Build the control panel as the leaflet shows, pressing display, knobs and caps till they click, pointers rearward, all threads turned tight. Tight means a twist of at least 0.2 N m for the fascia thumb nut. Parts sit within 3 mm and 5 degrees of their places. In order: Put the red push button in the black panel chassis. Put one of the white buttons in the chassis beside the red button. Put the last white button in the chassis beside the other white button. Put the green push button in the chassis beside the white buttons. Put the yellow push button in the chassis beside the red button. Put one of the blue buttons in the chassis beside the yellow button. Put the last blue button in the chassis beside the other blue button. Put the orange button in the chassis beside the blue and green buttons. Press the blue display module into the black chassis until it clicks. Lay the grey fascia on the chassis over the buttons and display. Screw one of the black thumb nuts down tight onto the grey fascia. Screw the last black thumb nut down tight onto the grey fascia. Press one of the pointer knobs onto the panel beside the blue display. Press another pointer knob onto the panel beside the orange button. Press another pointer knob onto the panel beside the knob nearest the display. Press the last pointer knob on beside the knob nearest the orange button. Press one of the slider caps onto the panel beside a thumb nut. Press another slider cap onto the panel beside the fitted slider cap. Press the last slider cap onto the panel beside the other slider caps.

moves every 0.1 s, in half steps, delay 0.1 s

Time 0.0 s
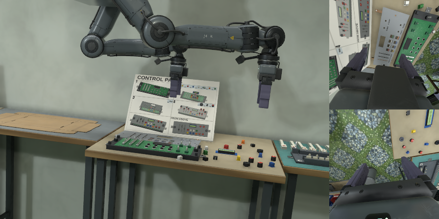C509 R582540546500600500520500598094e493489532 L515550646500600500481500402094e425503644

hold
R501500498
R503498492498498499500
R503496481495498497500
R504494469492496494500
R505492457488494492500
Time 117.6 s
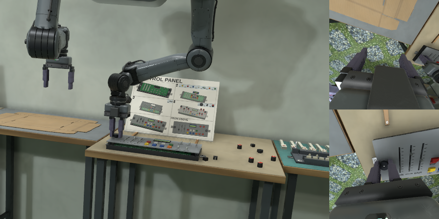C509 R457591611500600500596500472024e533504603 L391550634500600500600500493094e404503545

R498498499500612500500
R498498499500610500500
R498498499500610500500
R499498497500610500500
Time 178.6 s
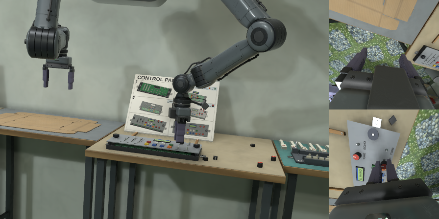C509 R519586589500600500519500402018e576484537 L391550634500600500600500493094e404503545

R499512502
R502512501
R502510501
R500506500
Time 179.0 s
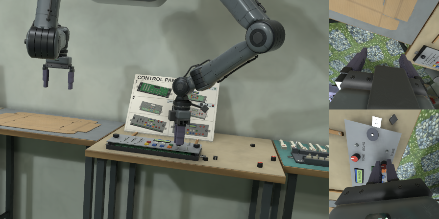C509 R520588589500600500520500402018e576485538 L391550634500600500600500493094e404503545

R500504500
R500502500
hold
hold
R500508500
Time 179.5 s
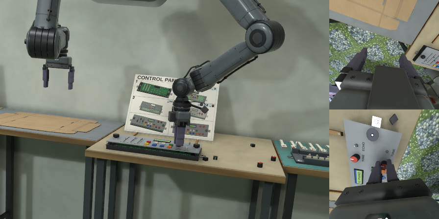C509 R519589589500600500519500402018e575485538 L391550634500600500600500493094e404503545

R500516500
R499518502
R500514500
R499514502
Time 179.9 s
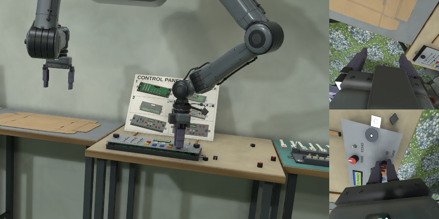C509 R520591589500600500520500402018e575486539 L391550634500600500600500493094e404503545

hold
hold
R499506502
R499498502
R499496502
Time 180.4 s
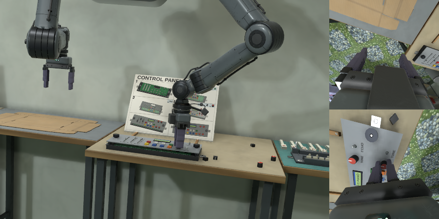C509 R520591589500600500520500402018e575486539 L392550634500600500600500493094e404503545

hold
hold
R499500502
R499504502
hold
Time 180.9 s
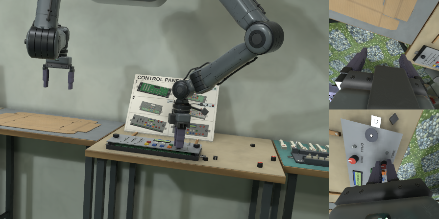C509 R520591589500600500520500402018e575486539 L391550634500600500600500493094e404503545

R499504502500500500510
hold
hold
hold
hold
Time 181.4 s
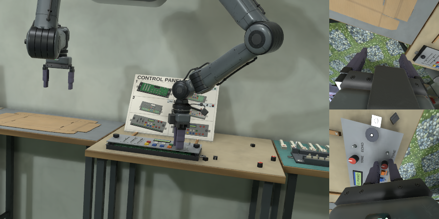C509 R519591589500600500520500402028e575486539 L391550634500600500600500493094e404503545

hold
hold
R500482500
R504466498500498500507
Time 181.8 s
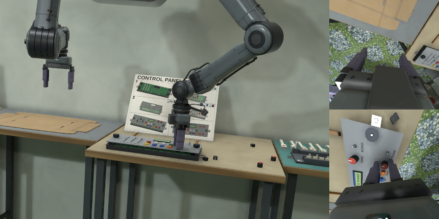C509 R519591589500600500520500402028e575486539 L391550634500600500600500493094e404503545

R523462494500488500500
R547468491500478500500
R575476488500464500500e557444512
R595484484500454500500
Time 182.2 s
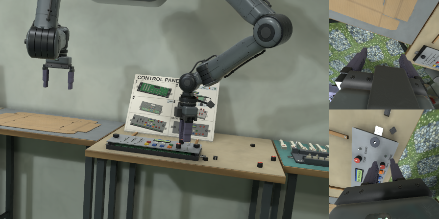C509 R527583588500600500532500405035e581480539 L391550634500600500600500493094e404503545

R604490481500448500500
R609494482500446500500
R610500480500446500500
R610504480500446500500
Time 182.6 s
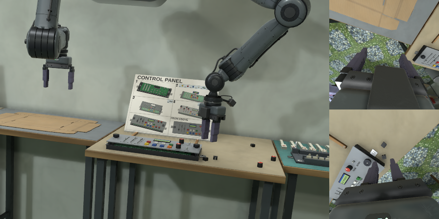C509 R547581584500600500563500422035e596462546 L391550634500600500600500493094e404503545

R610506480500446500500
R609510482500446500500
R609516482500446500500
R604522481498448499500
